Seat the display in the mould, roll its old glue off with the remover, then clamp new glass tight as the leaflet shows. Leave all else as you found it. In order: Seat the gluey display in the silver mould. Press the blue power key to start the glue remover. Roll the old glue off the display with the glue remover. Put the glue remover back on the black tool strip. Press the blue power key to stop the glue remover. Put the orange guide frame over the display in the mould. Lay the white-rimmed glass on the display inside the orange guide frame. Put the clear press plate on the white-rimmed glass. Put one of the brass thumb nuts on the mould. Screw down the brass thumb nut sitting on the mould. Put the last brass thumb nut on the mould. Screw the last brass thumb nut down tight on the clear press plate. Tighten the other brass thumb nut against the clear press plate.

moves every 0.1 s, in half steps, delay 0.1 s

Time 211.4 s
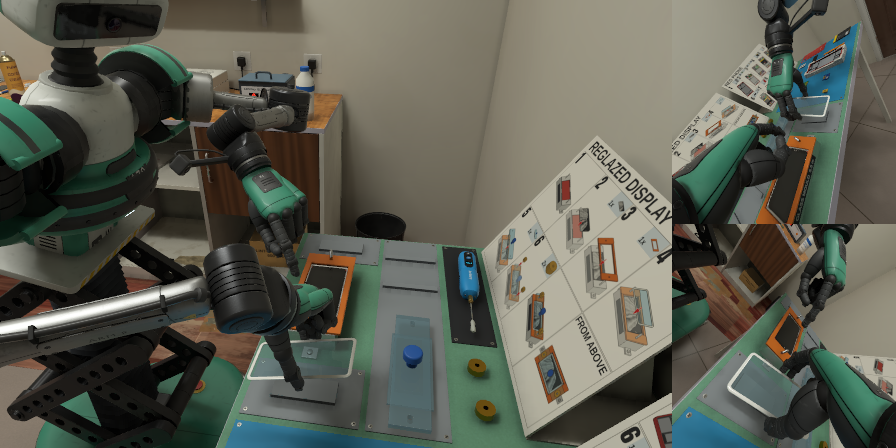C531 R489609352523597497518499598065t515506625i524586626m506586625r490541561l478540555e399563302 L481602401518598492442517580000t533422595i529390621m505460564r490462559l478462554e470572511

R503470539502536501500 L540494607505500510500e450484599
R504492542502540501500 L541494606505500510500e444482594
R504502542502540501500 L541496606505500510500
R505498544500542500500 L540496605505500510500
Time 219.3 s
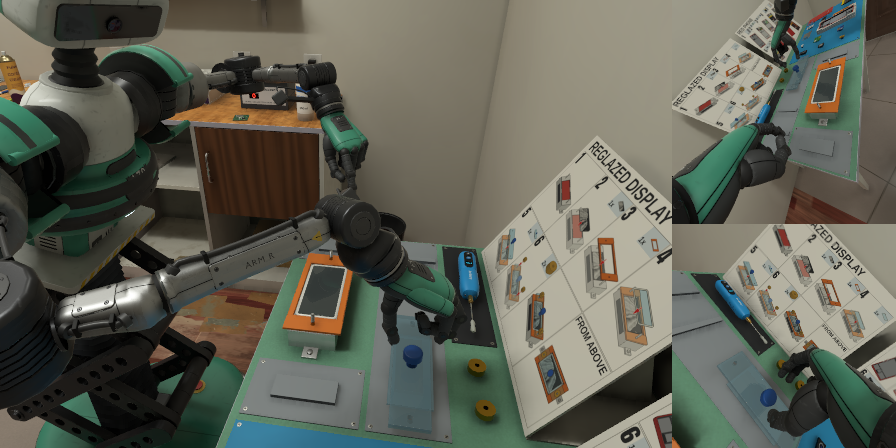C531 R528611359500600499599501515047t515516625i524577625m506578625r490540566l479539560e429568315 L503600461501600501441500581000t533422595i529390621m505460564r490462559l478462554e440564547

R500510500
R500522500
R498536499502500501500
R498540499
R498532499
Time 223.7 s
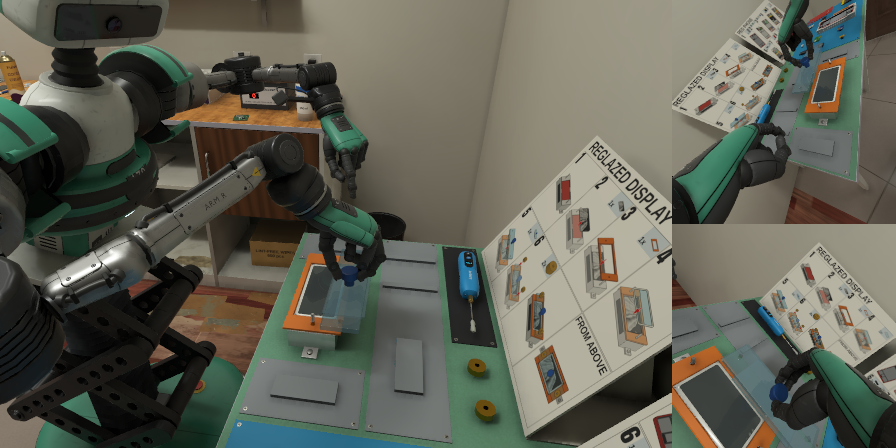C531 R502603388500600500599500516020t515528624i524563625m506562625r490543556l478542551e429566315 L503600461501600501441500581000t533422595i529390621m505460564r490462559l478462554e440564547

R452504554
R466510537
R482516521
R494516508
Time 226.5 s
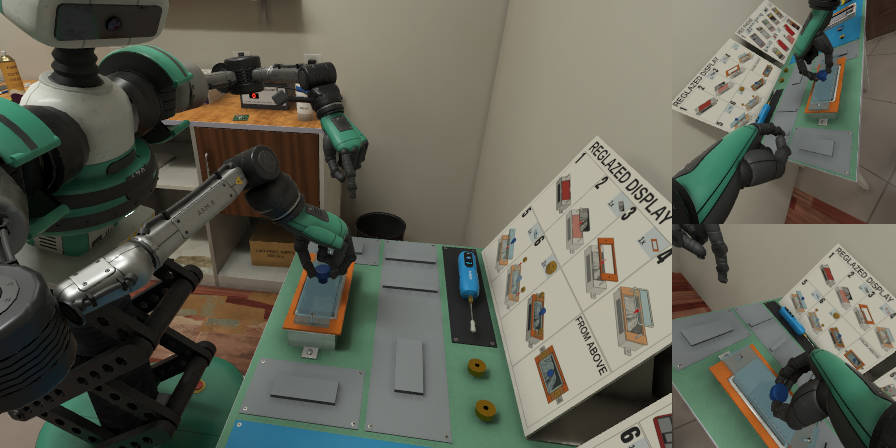C531 R495611396498600503598501517020t515528624i523563625m506562625r490543556l478542551e430570316 L503600461501600501441500581000t533422595i529390621m505460564r490462559l478462554e440564547

R500502500
hold
R499502502
hold
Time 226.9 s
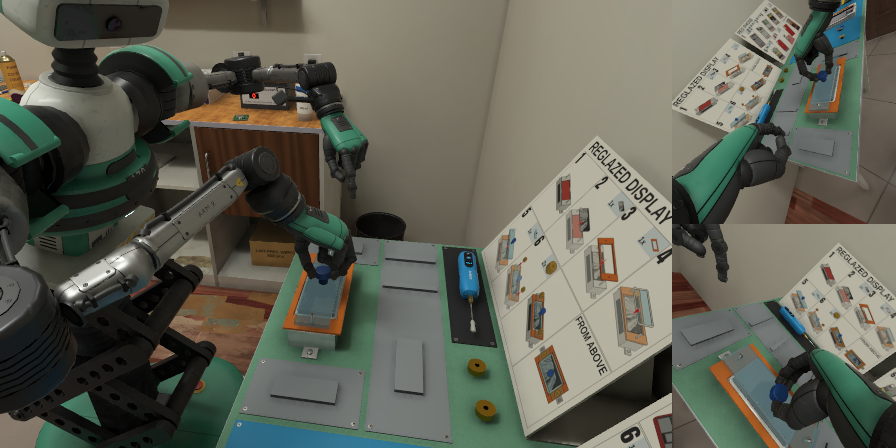C531 R495612396498600503598501517020t515528624i523563625m506562625r490543556l478542551e430570316 L503600461501600501441500581000t533422595i529390621m505460564r490462559l478462554e440564547

R497500500
R497500497
R497502497
R500502497
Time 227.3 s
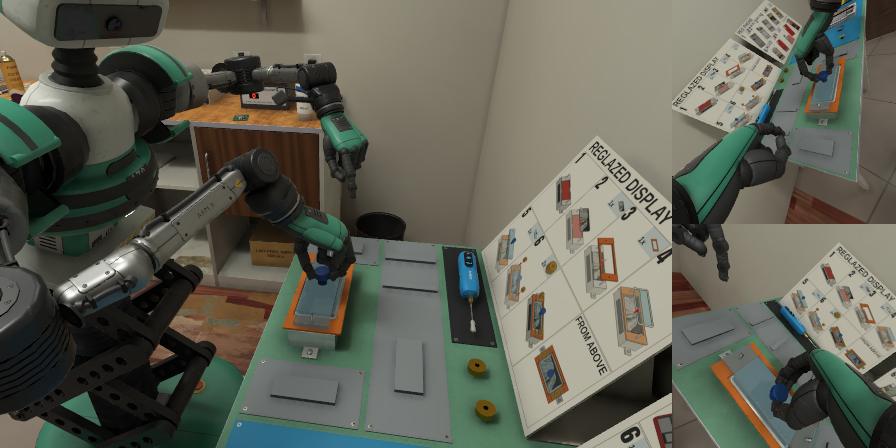C531 R494612396498600503598501517020t515528624i523563625m506562625r490543556l478542551e429570316 L503600461501600501441500581000t533422595i529390621m505460564r490462559l478462554e440564547

R501502498
R503502500
hold
R502502501
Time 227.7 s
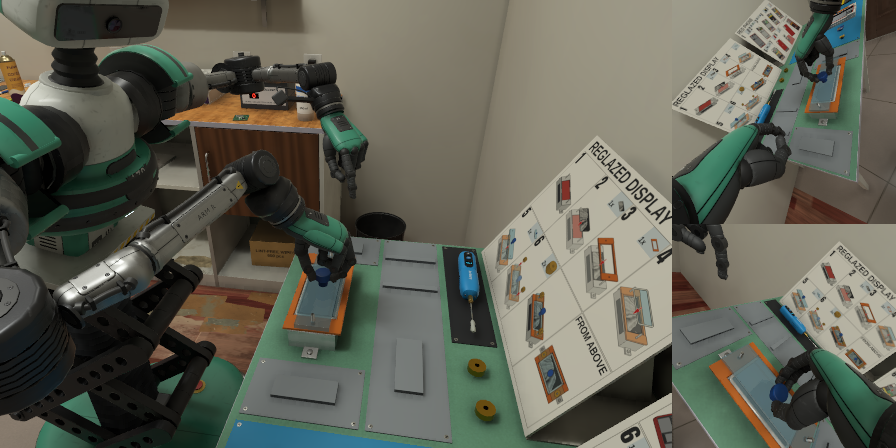C531 R495613396498600503598501517020t514528624i523563625m506562625r490543556l478542551e429570316 L503600461501600501441500581000t533422595i529390621m505460564r490462559l478462554e440564547

hold
R499500502
hold
hold
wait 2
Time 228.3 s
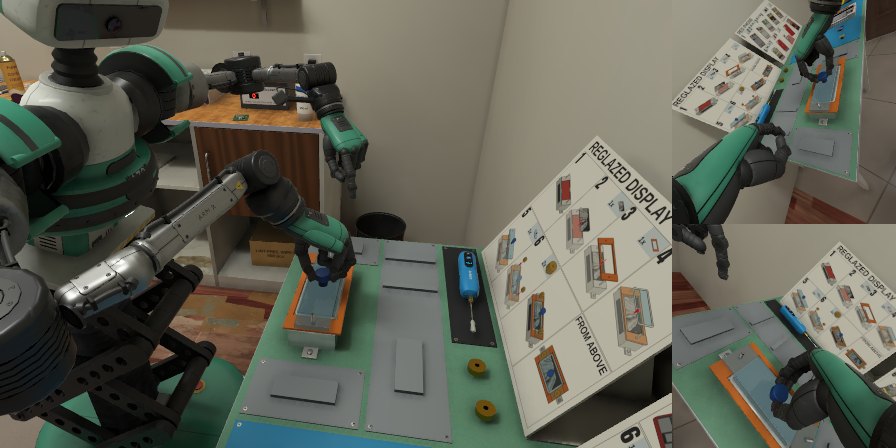C531 R495613396498600503598501517022t514526625i524563625m506563625r490543556l478542551e429570316 L503600461501600501441500581000t533422595i529390621m505460564r490462559l478462554e440564547

Rt500507499i500496499m500498500
Rt500499500i500499500m500499500
Ri500501500m500501500
Rt500499500i500502500m500502500
Rt500499500i500503500m500503500
Rt500498500i500503500m500503500
Rt501494500i500507500m500507500r500500503l501498502
R500498500t501496500r500499504l500499503
Rm500505500r500498507l501498506
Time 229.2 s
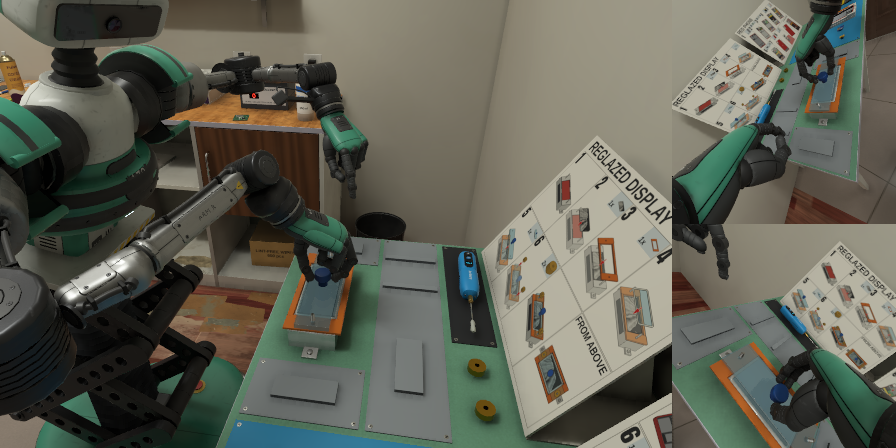C531 R495613396498600503598501517032t515522625i524570625m506569625r490542558l479541552e429570316 L503600461501600501441500581000t533422595i529390621m505460564r490462559l478462554e440564547

Rl500499504
Rr500501503
Rr500500502l500500502
R500496500r500500502
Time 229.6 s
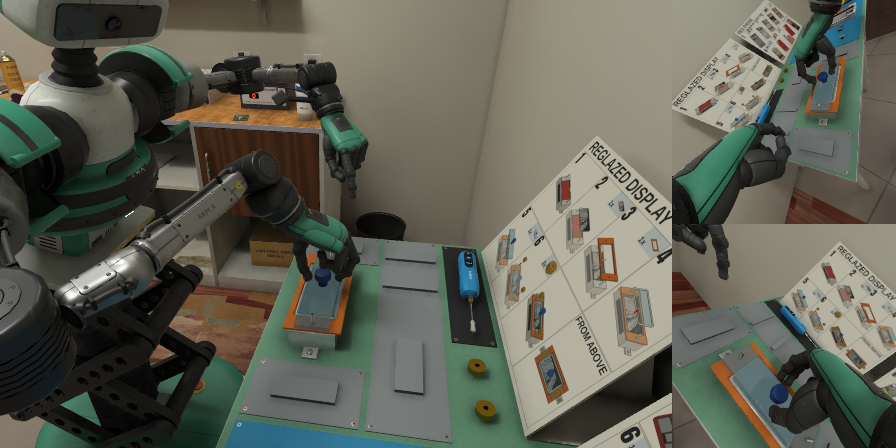C531 R495613396498600503598501517036t515521625i524572625m506572625r490541564l478540557e429570316 L503600461501600501441500581000t533422595i529390621m505460564r490462559l478462554e440564547

R500488500r500499502
R498476499l500500501
R497462500
R499456502
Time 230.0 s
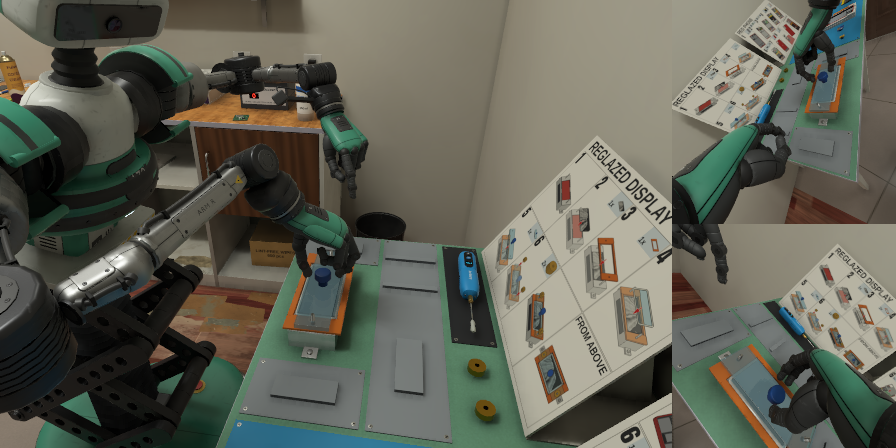C531 R495609396498600503598501517036t515521625i524572625m506572625r490540566l478540559e430569316 L503600461501600501441500581000t533422595i529390621m505460564r490462559l478462554e440564547

R500458500
R500472500
R500486500
hold
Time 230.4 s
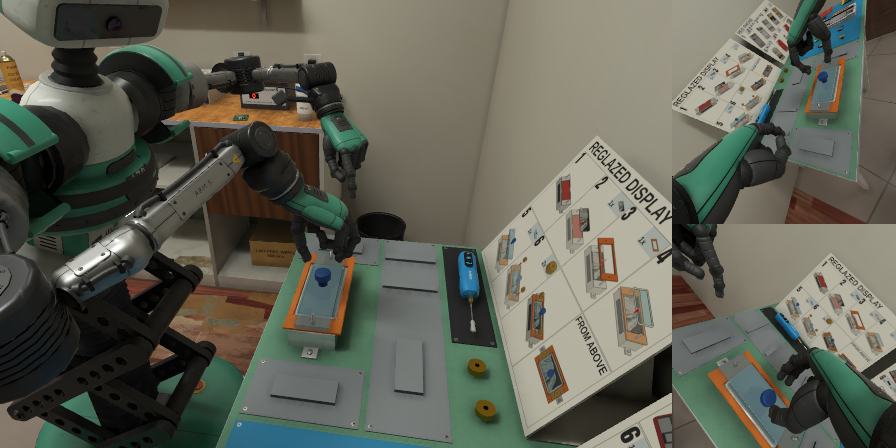C531 R495603396498600503598501517036t515521625i524572625m506572625r490540566l478540559e430567316 L503600461501600501441500581000t533422595i529390621m505460564r490462559l478462554e440564547

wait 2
Rt500499500i500502500m500499500
Rt500492501i499510502m499492496
Rt500481501i496522501m499475477
Rt500472499i494524499m500475462
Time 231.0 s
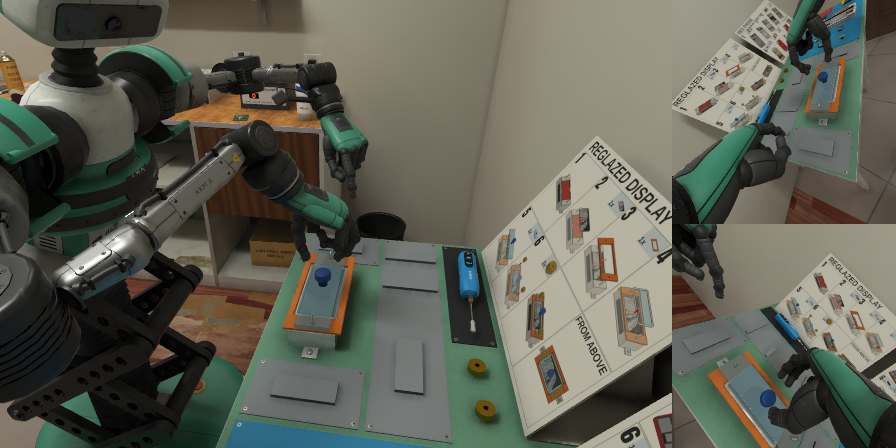C531 R495603396498600503598501517044t515513626i523584627m505560618r490540566l478540559e430567316 L503600461501600501441500581000t533422595i529390621m505460564r490462559l478462554e440564547

Rt500475497i493521497m501484462
Ri495513497m501495477
Rm501498490
Rm500499494
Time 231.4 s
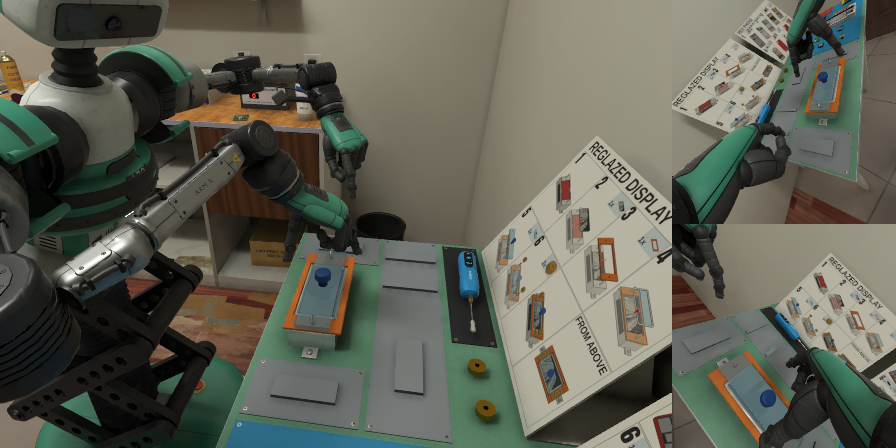C531 R495603396498600503598501517071t515489623i515606624m506543579r490540566l478540559e430567316 L503600461501600501441500581000t533422595i529390621m505460564r490462559l478462554e440564547

Rm500500495
hold
R501498498t500508502i500498501
R515500489500504500500t500513502i500493502
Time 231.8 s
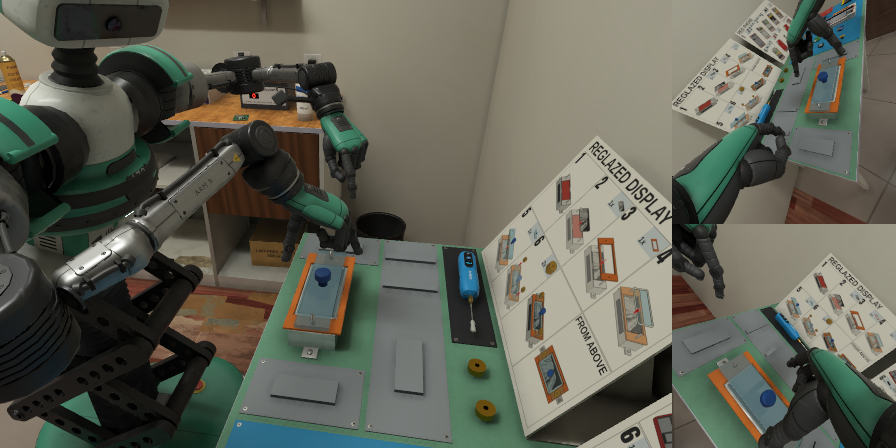C531 R495603396498600503598501517070t515489623i515605624m506543574r490540566l478540559e430567316 L503600461501600501441500581000t533422595i529390621m505460564r490462559l478462554e440564547

R531500479500506500500t500516501i500489501
R551502467500508500500t500512500i500488501
R567502458498510499500t500510500i500489500
R582502449498514499500t500511500i500488500e514494509
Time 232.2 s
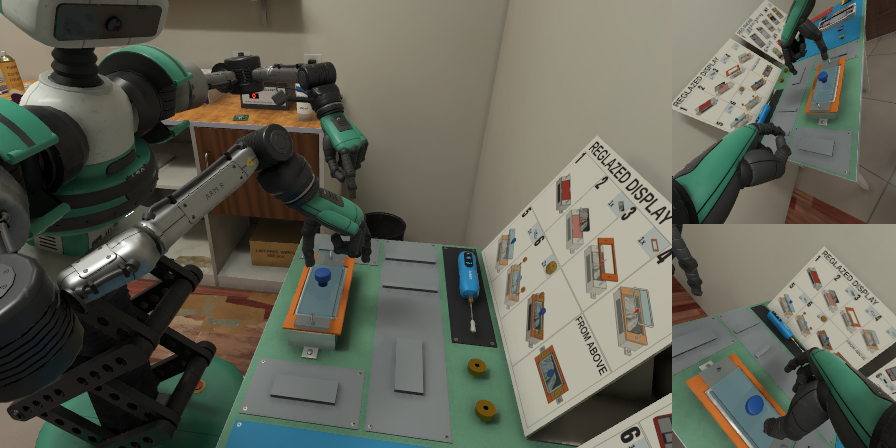C531 R504603390498600503599502512046t515507625i515591626m506543574r490540566l478540559e431567317 L503600461501600501441500581000t533422595i529390621m505460564r490462559l478462554e440564547

R589500444498516499500t500514500i500489500
R592500441498516499500i500489500
R593502440498516499500t500502500i500494500
R594502441498516499500t500501500i500495500
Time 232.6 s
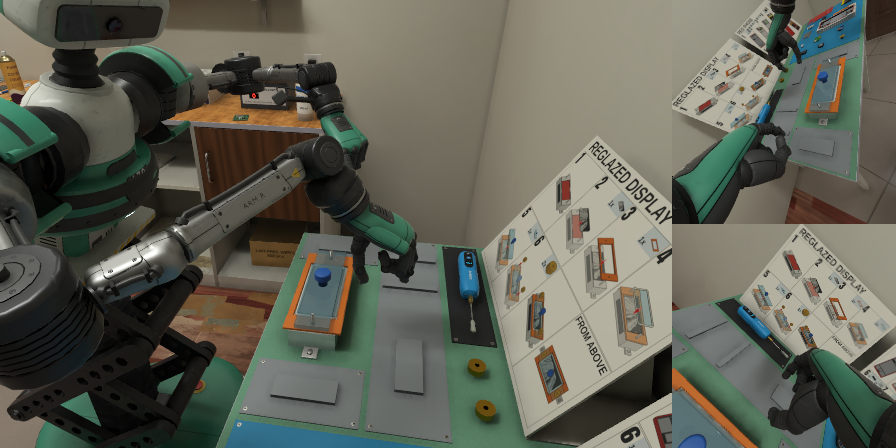C531 R522604378498600502600502501027t515519625i515577626m506543574r490540566l478540559e436567320 L503600461501600501441500581000t533422595i529390621m505460564r490462559l478462554e440564547

R594504441497516497500t500499500i500498500
R594502441497516497500t500505499i500494499m500500499r500500499l501500500e534492537
R593506443498516496500t500500499i499499500m500501500r500500501l501500501e538490542
R584524448500514497500t500505499i500494499m500500499r500500499l501500500
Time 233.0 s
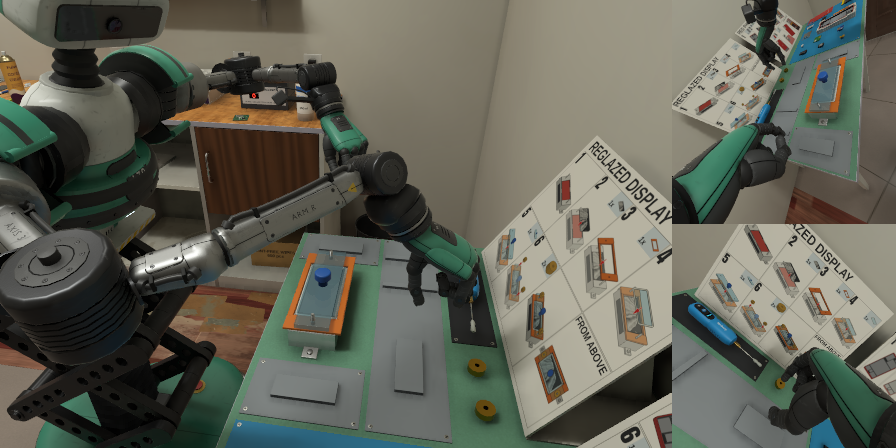C531 R541604366499600501600501490023t515521624i515573625m506544574r490540565l479540559e443566328 L503599461501600501441500581000t533422595i529390621m505460564r490462559l478462554e440564547

R567548458498512499500t500499500i500500501m500500501r500500501l500500501
R545562472498508499500t500503500i500496500m500499500r500500499l500499500
R522562487t500498501i500502500m500500501r500500501
R505552497
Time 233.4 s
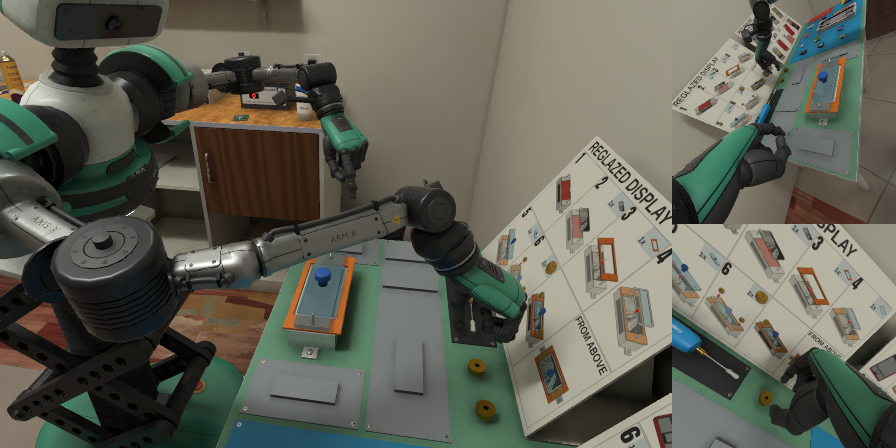C531 R551615360499600501599501485020t515522624i515571625m506543574r490540566l479539560e447569335 L503600461501600501441500581000t533422595i529390621m505460564r490462559l478462554e440564547

R500536500
R500518500
hold
hold
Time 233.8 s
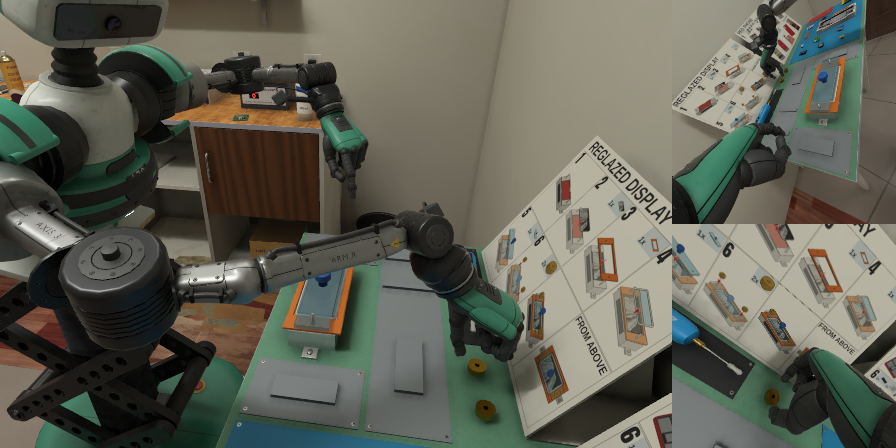C531 R552620360500600501599500485024t515520625i515573625m506544574r490540566l479539559e447572335 L503600461501600501441500581000t533422595i529390621m505460564r490462559l478462554e440564547

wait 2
R497508500
R497518500498502499500
R498528499
R500528500
